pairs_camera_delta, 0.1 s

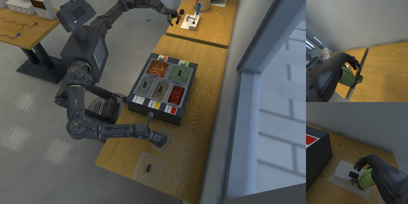R 57 215 1069, 15 23 96, 90 37 -23, 31, tips 15 24 125, 24 70 125, 6 70 125, -10 40 66, -22 39 60. L 163 -598 1340, 28 55 78, -91 41 4, 24, tips 15 -27 124, 24 -67 125, 6 -67 125, -10 -41 66, -21 -39 60. Base. Camera 1065, -1 -54 -84

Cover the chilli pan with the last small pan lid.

R: position x=+4 y=+4 z=+6 rotation rx=+0.0 ry=+0.2 rz=+0.5 grip=+1 thumb thumb_x=+0 thumb_y=+0 thumb_z=+0 index index_x=+0 index_y=+0 index_z=+0 middle middle_x=+0 middle_y=+0 middle_z=+0 ring ring_x=+0 ring_y=+0 ring_z=+0 little little_x=+0 little_y=+0 little_z=+0 | L: position x=+0 y=+0 z=+0 rotation rx=-0.1 ry=+0.0 rz=+0.0 grip=-1 thumb thumb_x=+0 thumb_y=+0 thumb_z=+0 index index_x=+0 index_y=+1 index_z=+0 middle middle_x=+0 middle_y=+1 middle_z=+0 ring ring_x=+0 ring_y=+0 ring_z=+0 little little_x=+0 little_y=+0 little_z=+0 | base forward=+0 left=+0 turn_left=+0.0
